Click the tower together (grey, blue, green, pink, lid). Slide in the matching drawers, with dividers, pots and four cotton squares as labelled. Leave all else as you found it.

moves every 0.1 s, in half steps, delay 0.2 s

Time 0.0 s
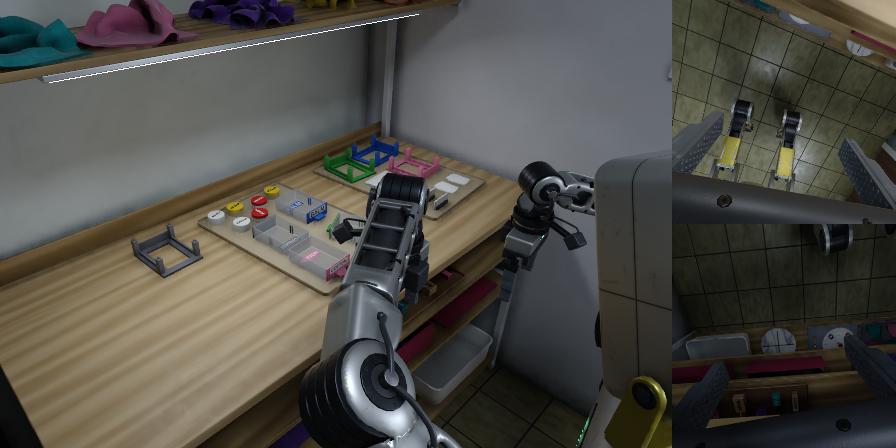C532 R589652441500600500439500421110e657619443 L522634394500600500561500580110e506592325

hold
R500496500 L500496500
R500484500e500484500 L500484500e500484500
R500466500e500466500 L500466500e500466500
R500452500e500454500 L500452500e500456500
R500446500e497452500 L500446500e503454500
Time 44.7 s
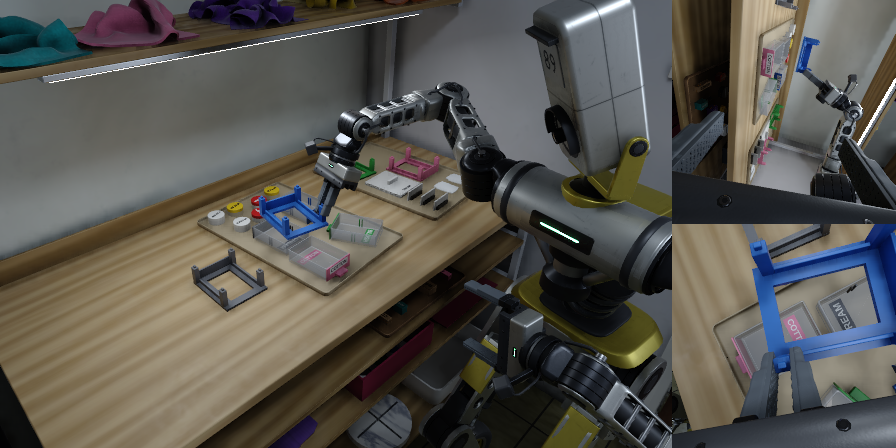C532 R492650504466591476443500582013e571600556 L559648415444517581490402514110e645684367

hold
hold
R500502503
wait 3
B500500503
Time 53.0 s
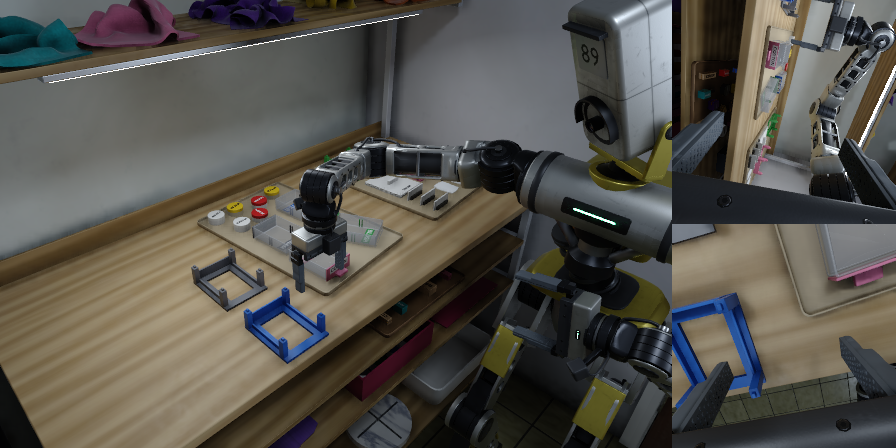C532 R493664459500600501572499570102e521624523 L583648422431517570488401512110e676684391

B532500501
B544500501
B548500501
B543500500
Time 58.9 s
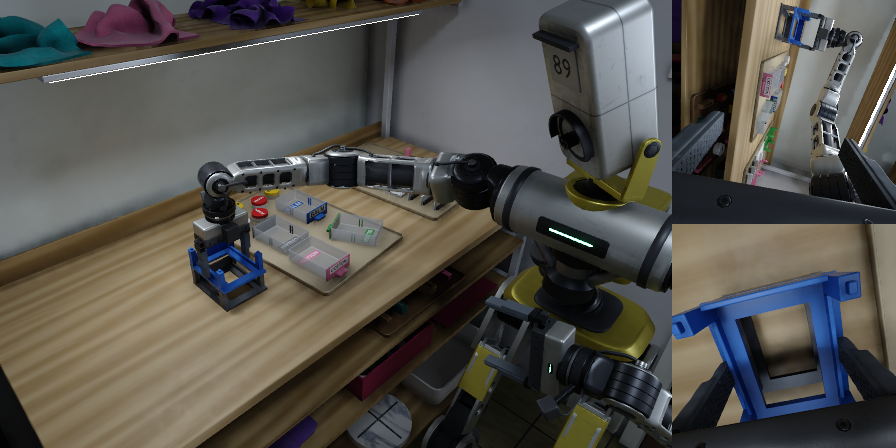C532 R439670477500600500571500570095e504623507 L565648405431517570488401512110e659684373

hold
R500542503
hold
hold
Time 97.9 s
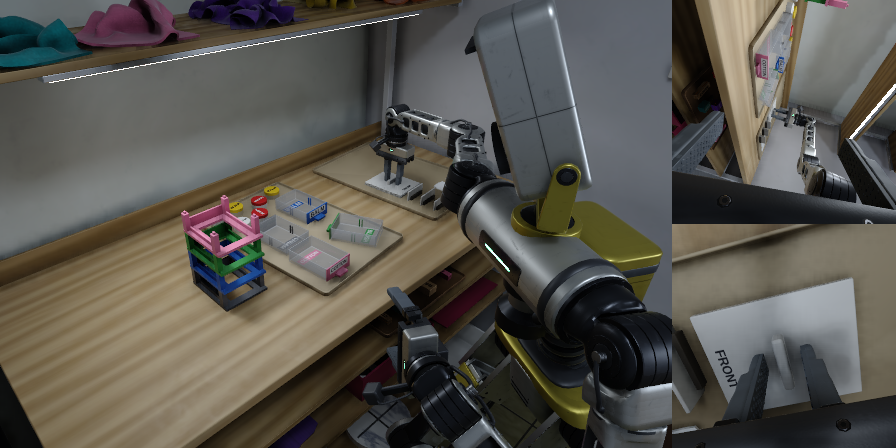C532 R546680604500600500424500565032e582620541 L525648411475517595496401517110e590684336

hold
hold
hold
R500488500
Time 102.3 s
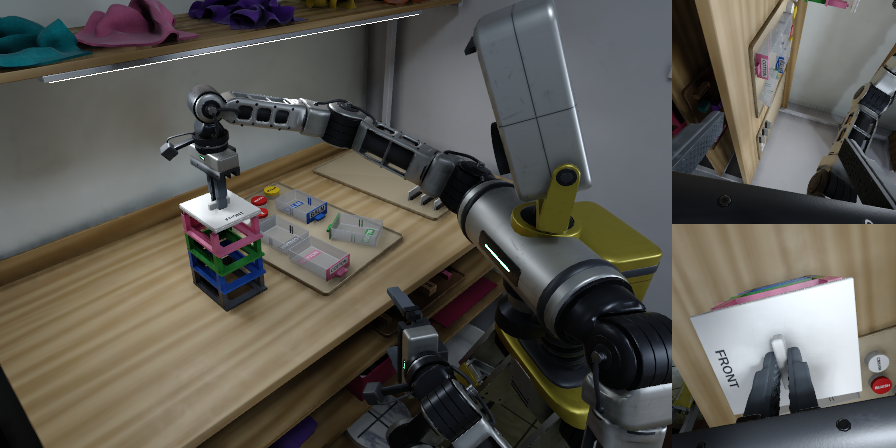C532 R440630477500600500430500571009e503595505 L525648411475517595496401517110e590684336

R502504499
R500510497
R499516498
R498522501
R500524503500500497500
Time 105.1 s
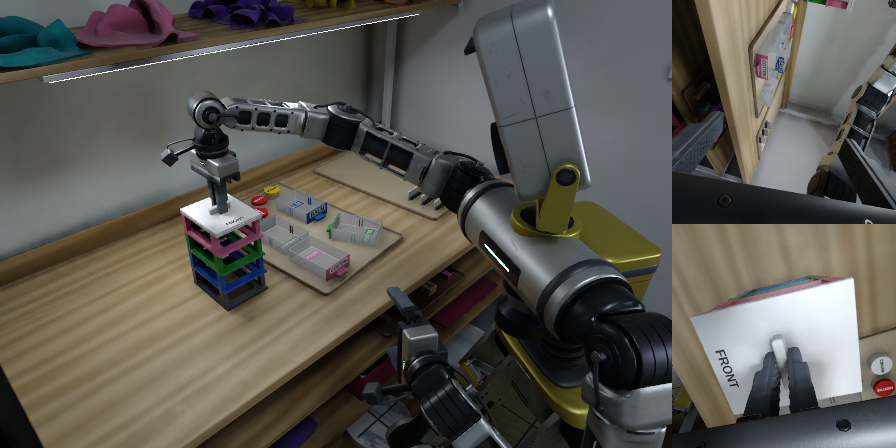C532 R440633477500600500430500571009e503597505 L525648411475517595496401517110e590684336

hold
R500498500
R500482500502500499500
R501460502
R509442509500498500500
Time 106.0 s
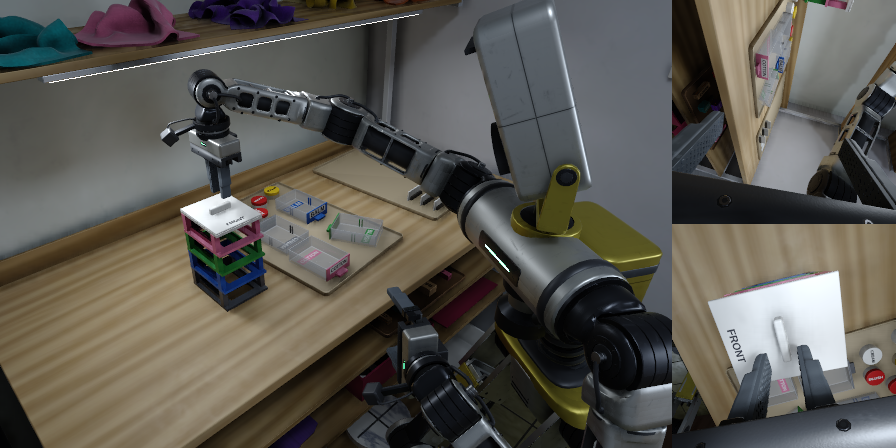C532 R443620480500600500428500570026e506591507 L525648411475517595496401517110e590684336

R582526584500480500500e576532593
R575552579500478500500
R568576572500478497500
R562594567500480497500
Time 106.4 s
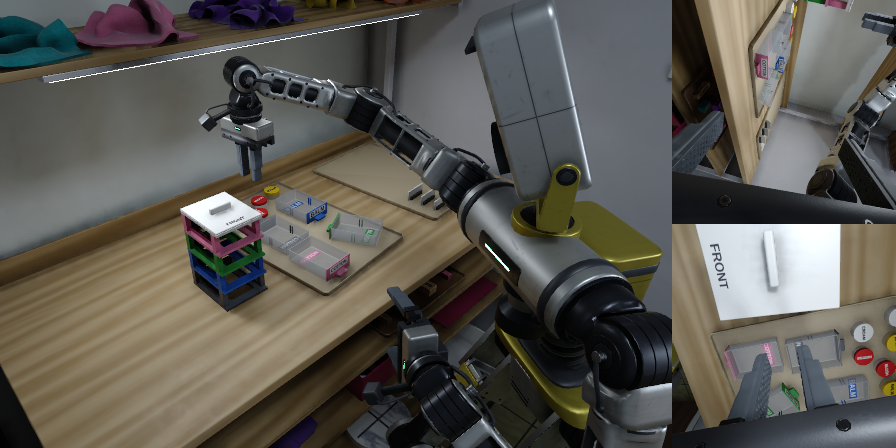C532 R459623497499600500419499559026e522596527 L525648411475517595496401517110e590684336

R559602563500480500500
R558604562500480500500
R560602560500480500500
R565590567500480500500
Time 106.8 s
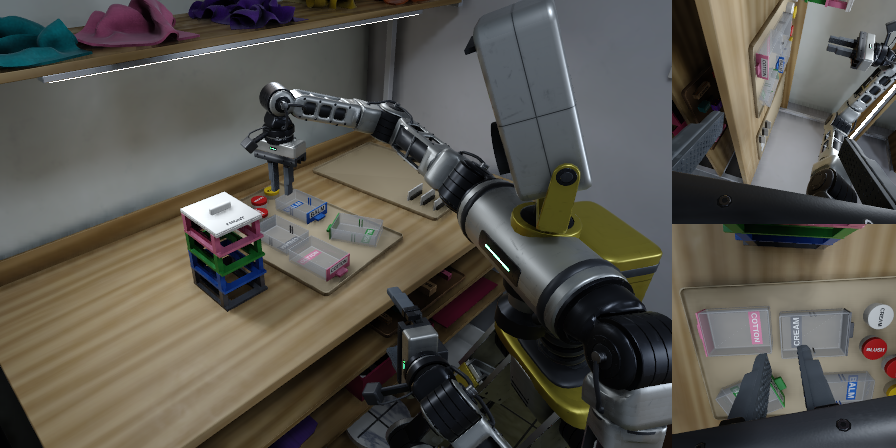C532 R472644511500600500411500546026e539611538 L525648411475517595496401517110e590684336

R569576574500478500500
R578556582500478500500e594548512
R583538586500480500500e596546503
R578524579499482498500e585526499
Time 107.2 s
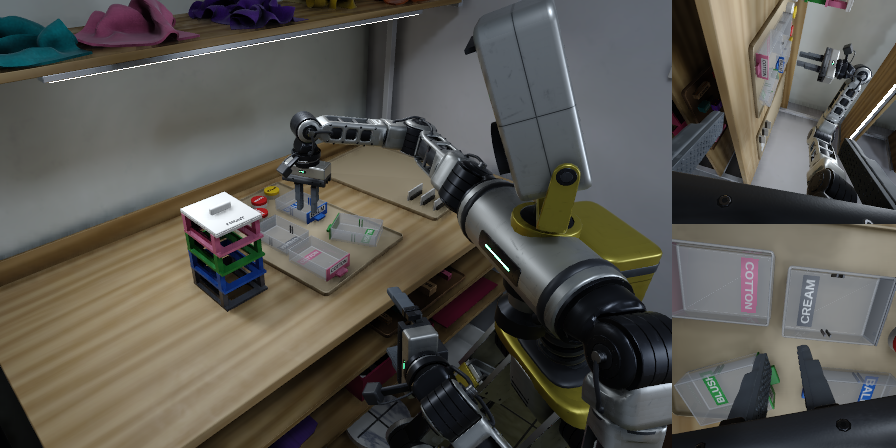C532 R485660524499600500406499533026e553619542 L525648411475517595496401517110e590684336

R565516567500484497500e569502497
R541510544502490499500
R521504522
R509502509
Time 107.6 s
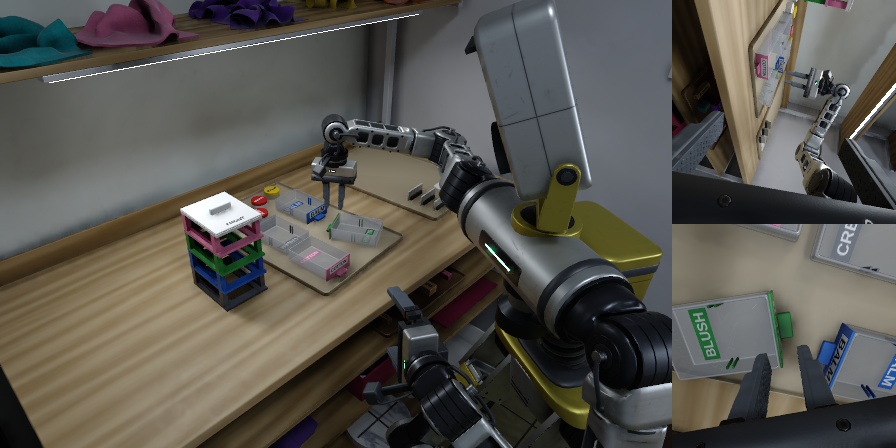C532 R502667542500600500402500519026e574625542 L525648411475517595496401517110e590684336

hold
hold
hold
B500500497
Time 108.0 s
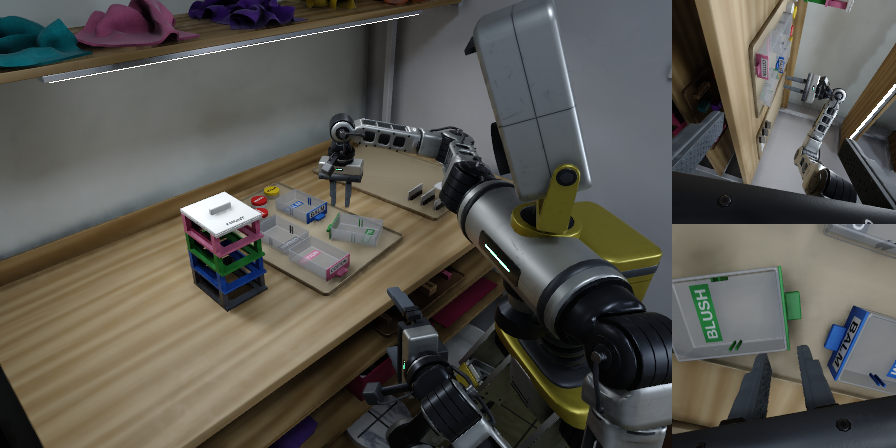C532 R504667544500600500402500518026e575625542 L525648411475517595496401517110e590684336

B500500487
B500500472
R501500502 B500500458
B500500446
R501500502 B500500436
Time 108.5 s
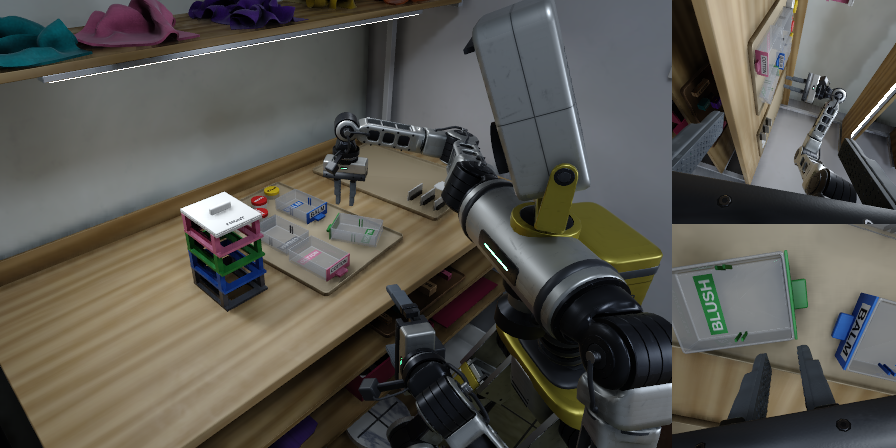C532 R511667548500600500403500524026e584625543 L525648414481517597497401517110e584684336

L501500502 B500500430
B500500427
R502500499 B500500427
B500500430
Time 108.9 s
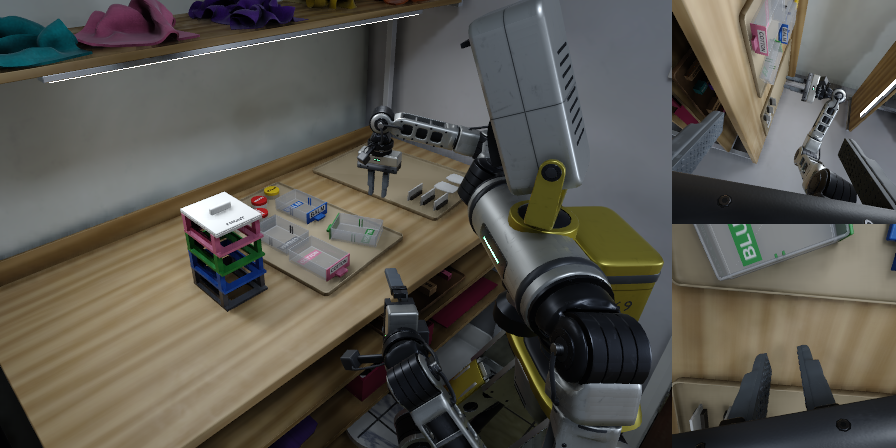C532 R538667562500600500409500542026e610625542 L526648428500517599500401517110e568685340

R500500500 B500500437
B500500446
B500500458
B500500471
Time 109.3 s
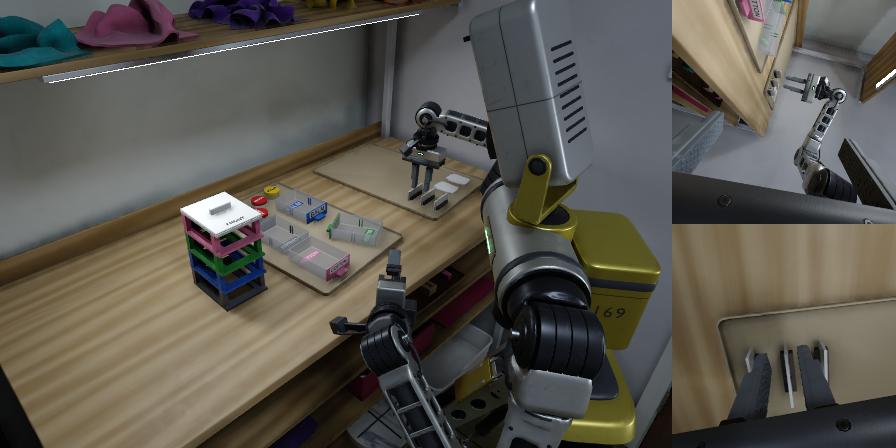C532 R568667570500600500420500559026e633625536 L529648441519517597504401517110e553685346

R497500500 B500500486
R494500499 L499500498
hold
R500500500
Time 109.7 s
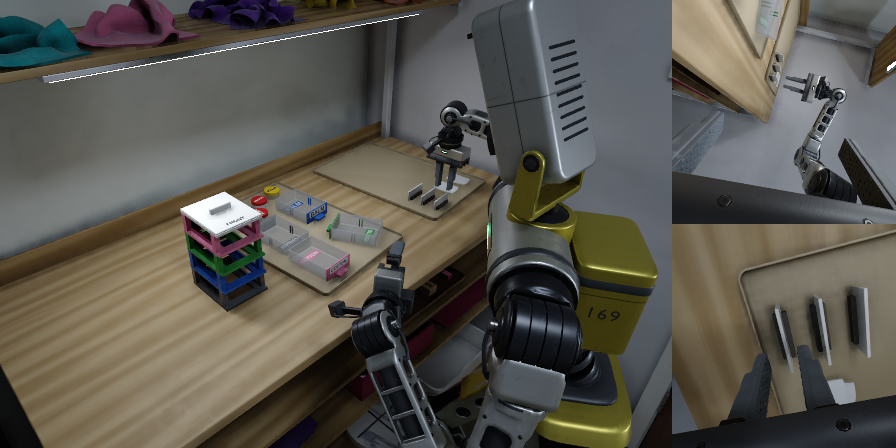C532 R579667571500600500424500565026e639625534 L531648445526517595505401517110e549684348

hold
hold
hold
R500518500e503490498 Le509488496
R501536502e507488495
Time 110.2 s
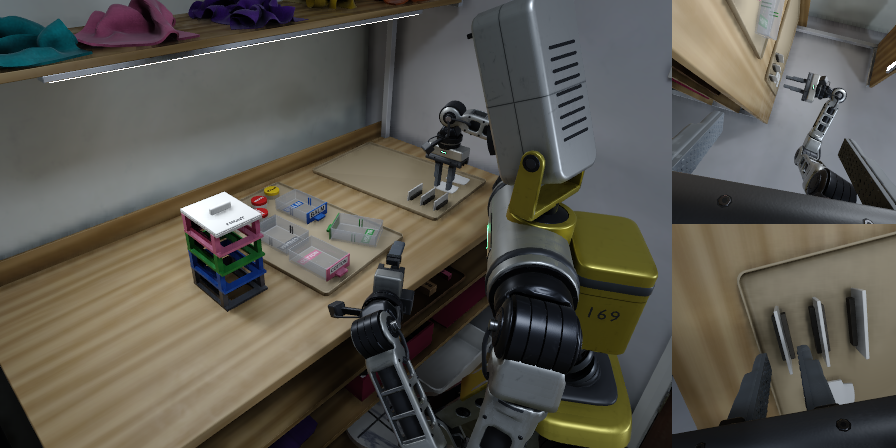C532 R578667571500600500424500565026e639625534 L531648445526517595505401517110e549684348

R501552502e507494495
R500554500e505504497
R500534500e500508497
Re502502499
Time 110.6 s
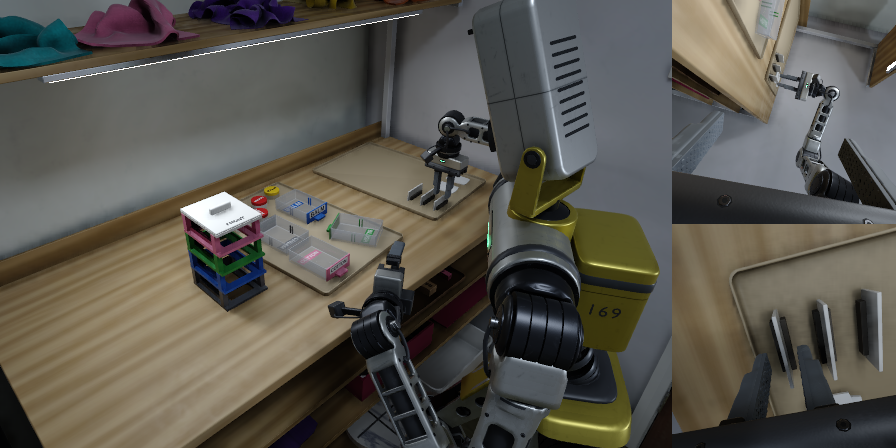C532 R578677571500600500424500565026e640623533 L531648445526517595505401517110e550683347

hold
R500500500
R500500500500500500474
hold
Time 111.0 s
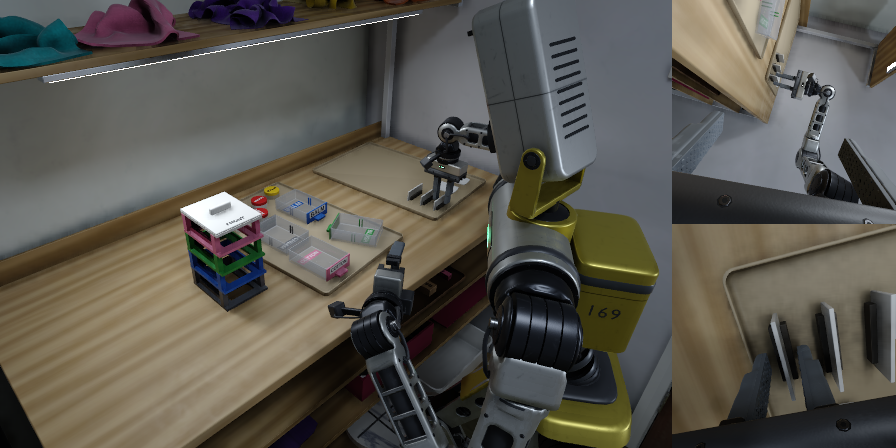C532 R579678571500600500424500565026e640624533 L531648445526517595505402517110e550684347

hold
hold
R500496500
R500474500
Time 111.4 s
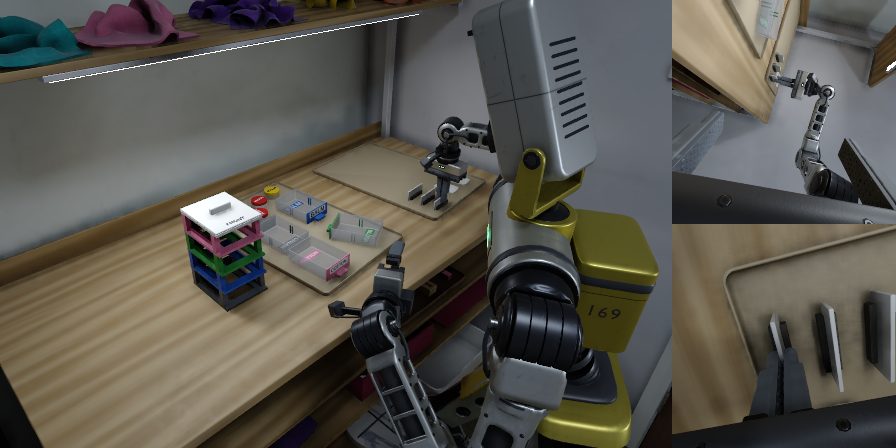C532 R579679571500600500424500565003e640624533 L531648445526517595505401517110e550684347

R495450496500498500500
R478452486500496500500
R459466473500492500500e477498516
R430478456500488500500e462492527
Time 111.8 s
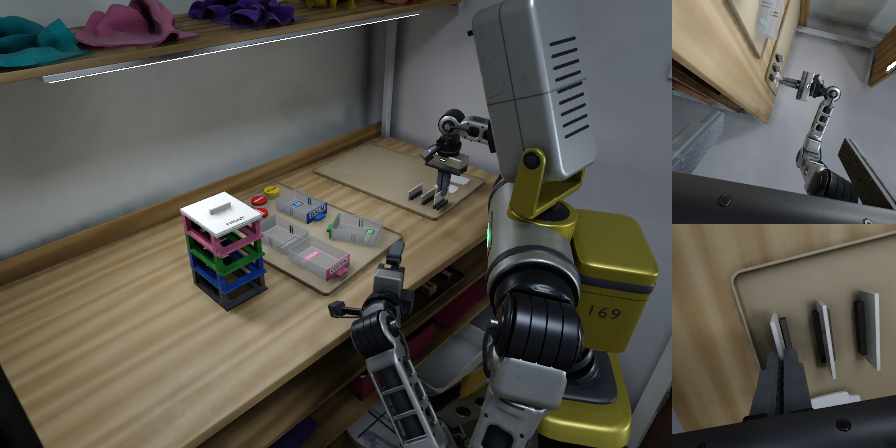C532 R577671570500600500423500564003e639623534 L531648445526517595505401517110e550684347

R407486441500484500500e445484537
R393488431499482498500e428476544
R388486428500480500500
R386488426498480501500
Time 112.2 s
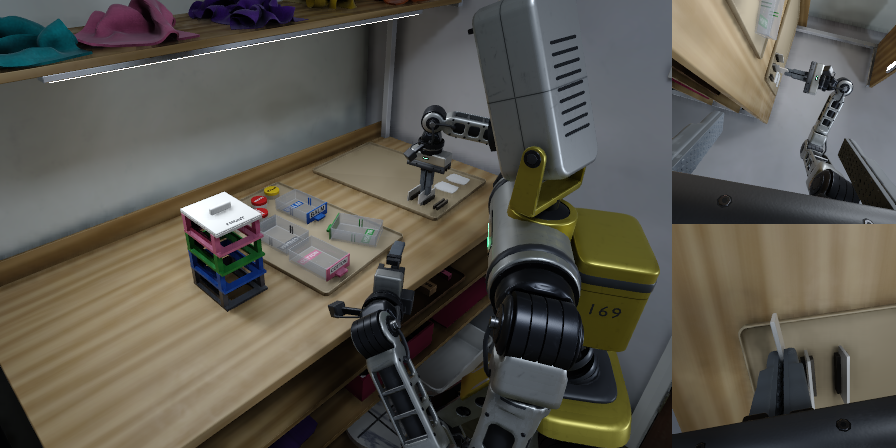C532 R558667558500600500417500555003e628619541 L531648445526517595505401517110e551683347

R389488427498480501500
R397488434498480501500
R406490439500482503500
R412504445500484503500
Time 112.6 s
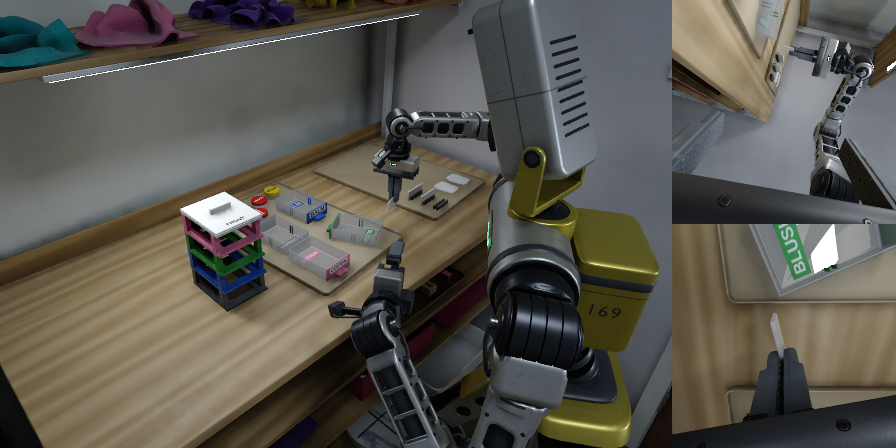C532 R535664543501600500409501542003e606612549 L531648445526517595505402517110e550683347

R421516451500484500500
R438522461500488500500
R458520471500492500500e452486495
R478512486500494503500e475488496
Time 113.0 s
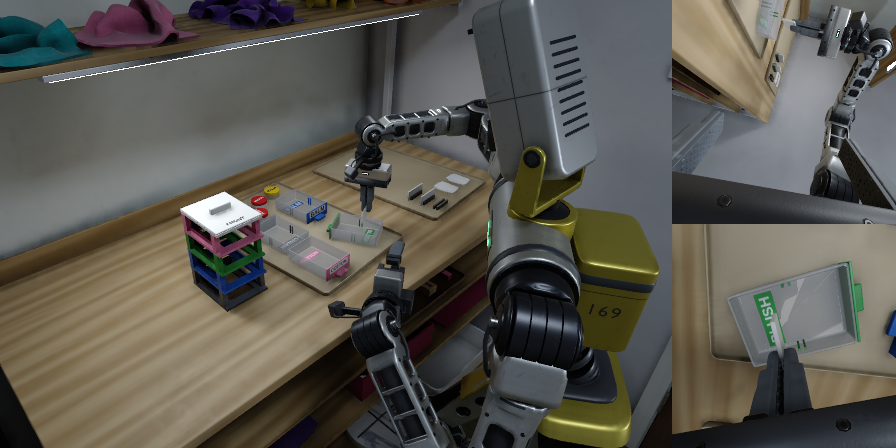C532 R518667532501600500405501532003e588608549 L531648445526517595505401517110e550683347

R492502496e494498499
R500500500500500500500
hold
hold
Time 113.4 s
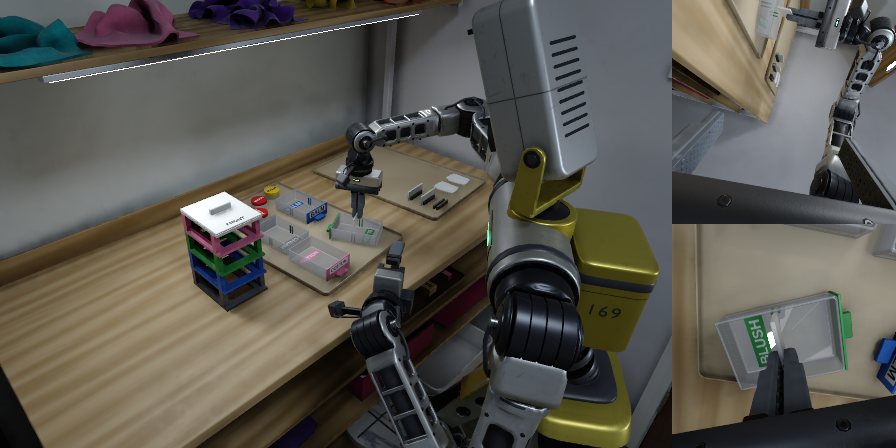C532 R515668530500600500404500529003e585607549 L531648445526517595505401517110e550683347

hold
R501502502
R502508503
R501516502
R500522500
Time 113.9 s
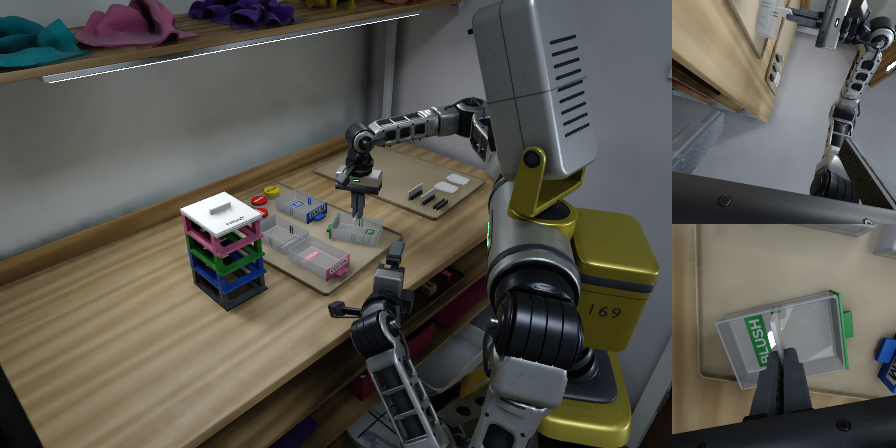C532 R515669531500600500404500529003e585607549 L531648445526517595505401517110e550683347

R500520500
R500514500
hold
hold
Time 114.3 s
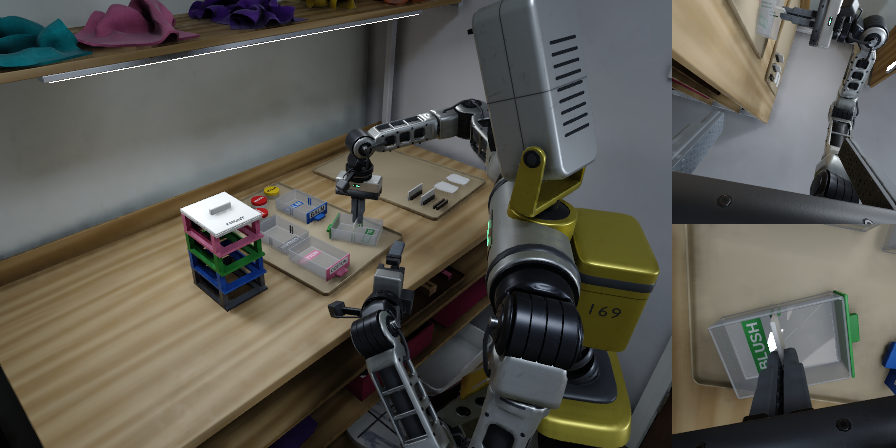C532 R515673531500600500404500529003e584608549 L531648445526517595505401517110e550683347

hold
R500510500
R500518500
R500522500
R500520500500500500513
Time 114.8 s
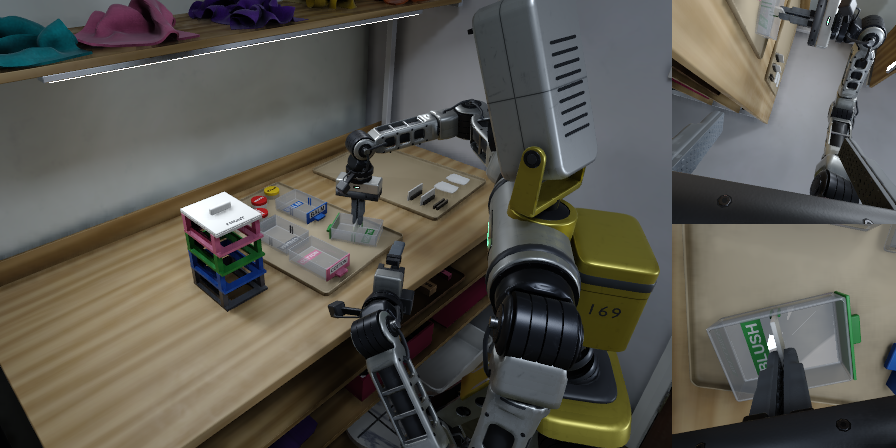C532 R515674531500600500404500529003e584608549 L531648445526517595505401517110e550683347

hold
R500504500
hold
R500496500
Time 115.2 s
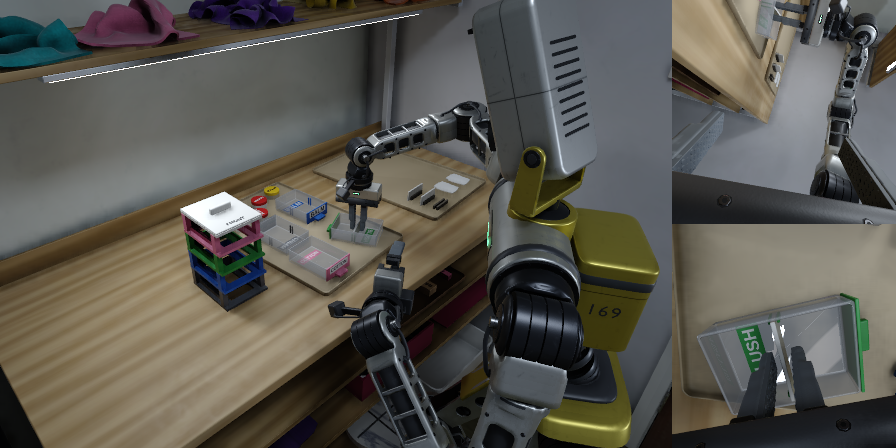C532 R515678531500600500404500529016e584609549 L531648445526517595505401517110e550683347

R500480500
R501460502
R509442509500502500500
R520436518500504500500
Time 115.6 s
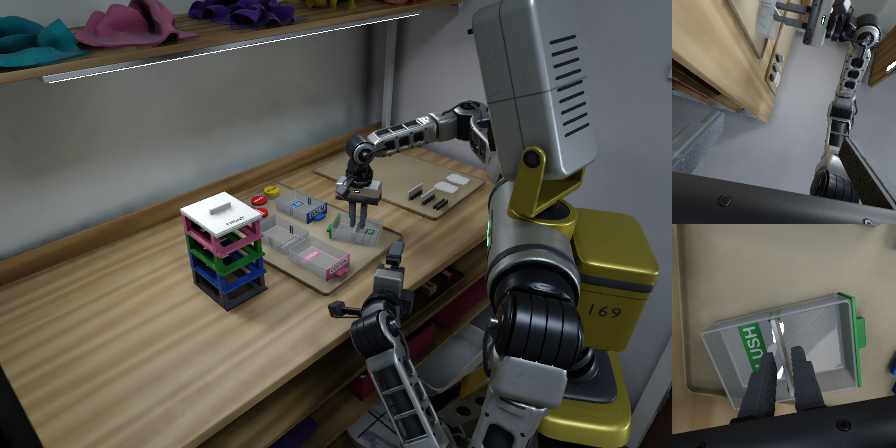C532 R516674531500600500404500529016e585608549 L531648445526517595505401517110e550683347

R545458539500510500500
R569486559500514500508
R589502577500518500500
R597506585500522500500
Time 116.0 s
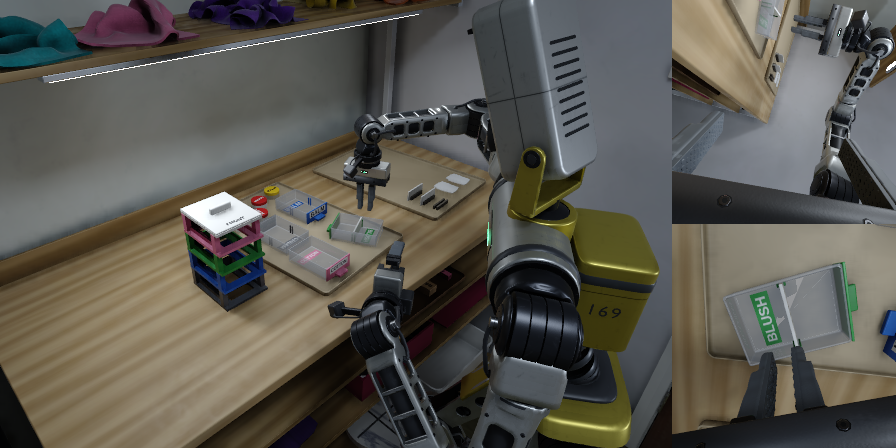C532 R525665539500600500407500536024e596609549 L531648445526517595505401517110e550683347

R601506588499522498500
R601506588499522498500
R600506589502522499500e576532473
R600508589502520499500
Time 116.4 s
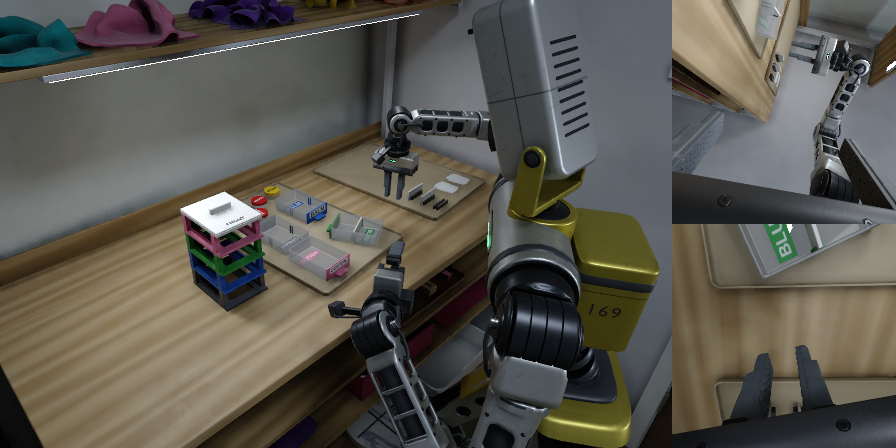C532 R546666557500600499414500550024e617615546 L531648445526517595505401517110e550683347

R591506580500520500500
R581504570502518499500
R556504548502512499500
R532502528502506499500
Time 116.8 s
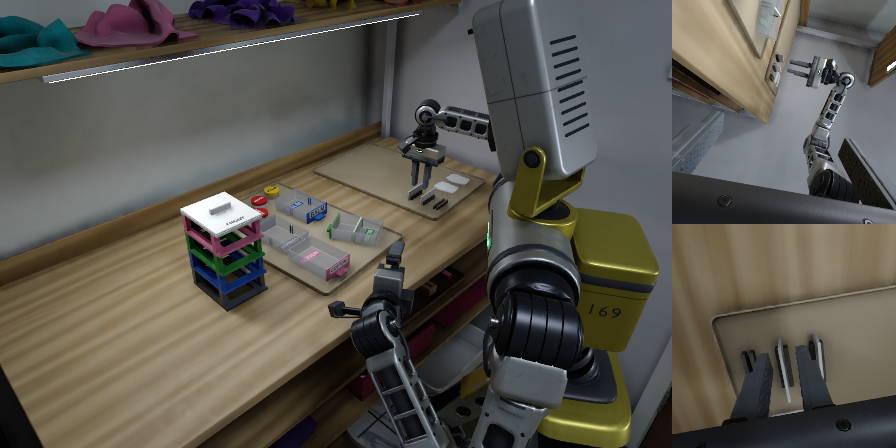C532 R566667574499600500422500562024e629620541 L531648445526517595505401517110e550683347

R512500514
R503500505500502500500
hold
hold
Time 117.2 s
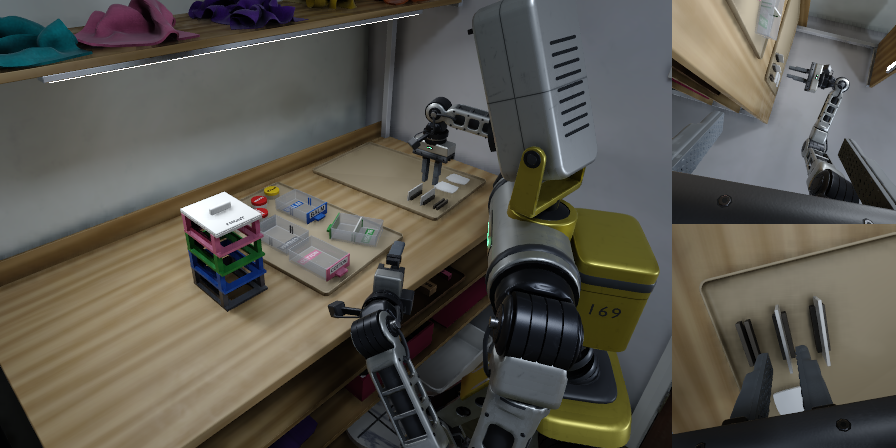C532 R570667578500600500424500565024e631620540 L531648445526517595505401517110e550683347

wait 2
R499518498
R499538498e502504499
R500552500e502506499
R498552501e500504500
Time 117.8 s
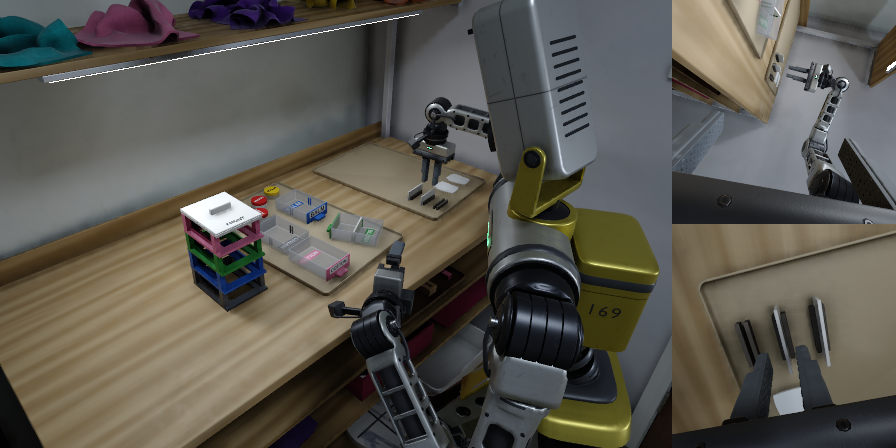C532 R570670578500600500424500565024e631620540 L531648445526517595505401517110e550683347

R500534500e498500501
R500512500e500500500
Re502500499
hold
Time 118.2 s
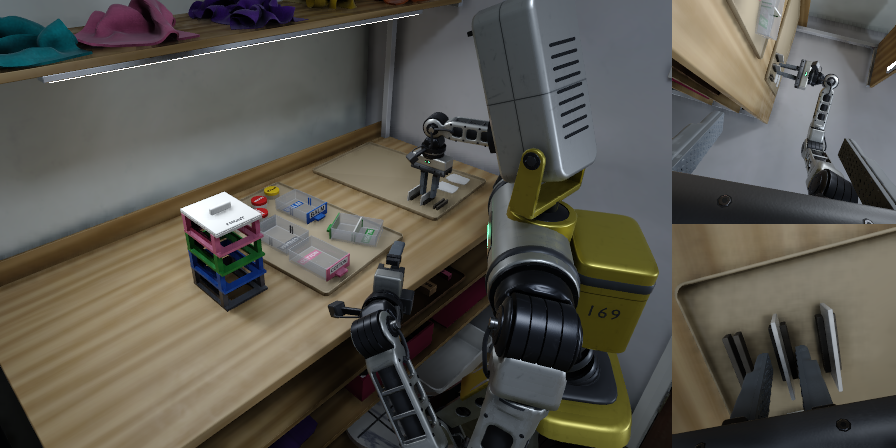C532 R570678578500600500424500565024e631621540 L531648445526517595505402517110e550684348

R500500500502498499476
hold
R500500500500500500500
hold
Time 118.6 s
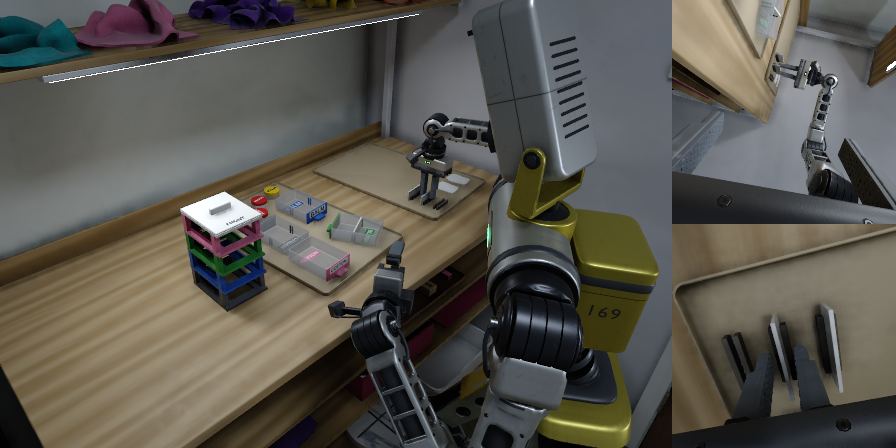C532 R570679578500600500424500565006e631621540 L531648445526517595505401517110e550683347

R500496500
R500472500
R495450496
R476452487
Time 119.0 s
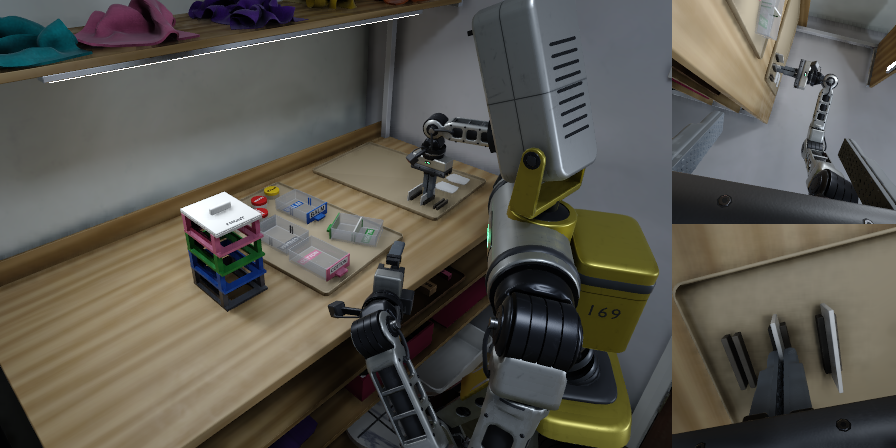C532 R570678578500600500424500565003e631620540 L531648445526517595505401517110e550683347

R454468476
R425482463
R403490449
R387492440498500501500
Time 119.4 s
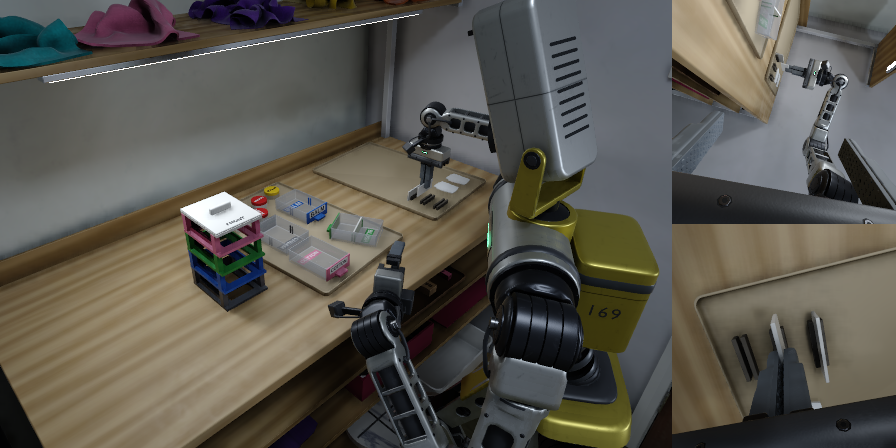C532 R563669575500600500424500565003e626618543 L531648445526517595505401517110e550683347

R383492438
R382492437
R382492437e394466514
R380492438500498500500e389462505
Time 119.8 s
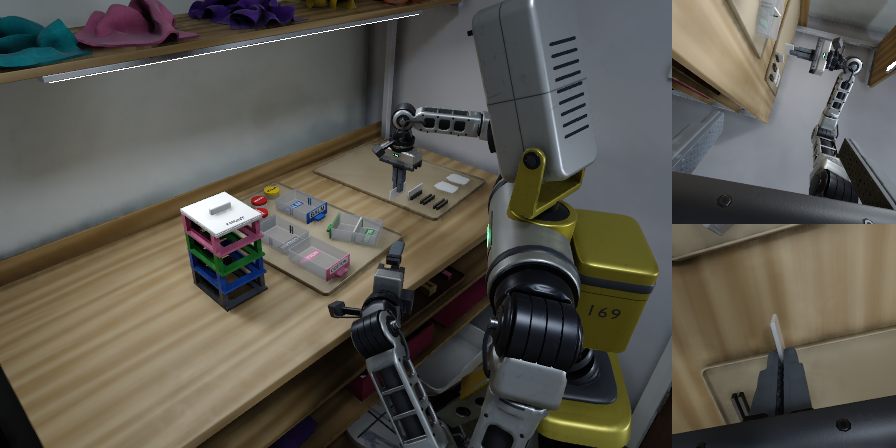C532 R539667562500600500424500565003e607613548 L531648445526517595505402517110e550683347

R380490438e384464496
R383490438
R382492437
R383492438
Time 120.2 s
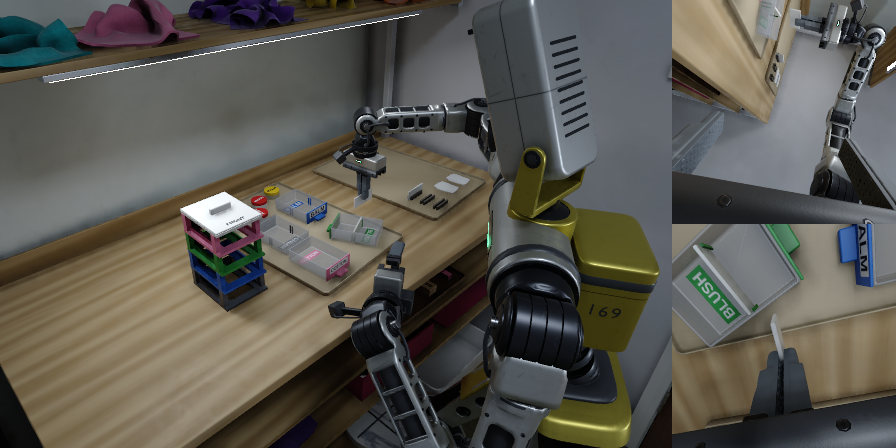C532 R513665549501600500423501564003e582605548 L531648445526517595505402517110e550683347

R384492440
R392496444
R401504447
R403516449
